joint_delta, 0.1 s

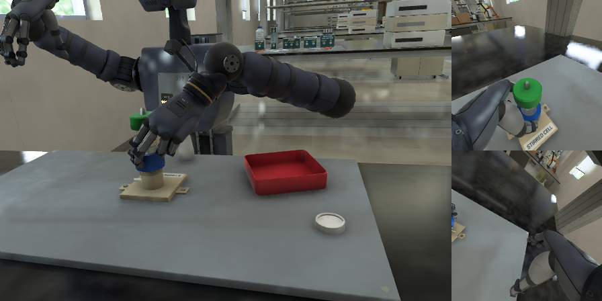R joints 126 27 -83 92 -91 97 -115, 518 -72 261, 0 0 -100, 100 0 0, 96, tips 15 -12 123, 21 106 124, 4 106 125, -13 107 122, -28 104 102. L joints 75 62 -57 106 88 -64 48, 560 205 80, -5 -53 -85, -100 9 0, 49, tips 15 -15 124, 24 -79 126, 6 -79 125, -10 -41 58, -21 -40 52. Torso joints 662. Camera 1058 589 301, -86 -38 -35, -39 92 -6

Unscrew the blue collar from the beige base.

R501500500501500500501500 L521505475599315443804485t501483498i498511499m500512498r500500500l500500500
